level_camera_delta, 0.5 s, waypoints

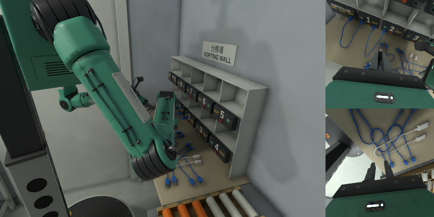R 13 489 680, -3 97 -25, 99 1 -10, 26. L -58 393 874, 66 65 37, 49 0 -87, 12. Base. Camera 605, 0 42 91, 100 -1 0

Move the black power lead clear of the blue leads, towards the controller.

R500500500 L461328587513467484488 B500500500
